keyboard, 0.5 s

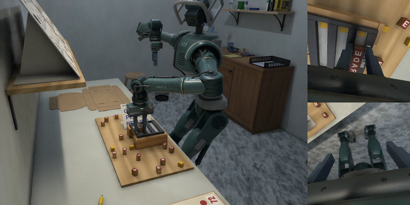R 9 338 1452, 0 100 0, -7 0 100, 110. L -56 540 988, 0 100 0, -93 0 -37, 28. Base. Camera 628, 0 39 92, 100 -1 0

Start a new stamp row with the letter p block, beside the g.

L> r17 s1 x2
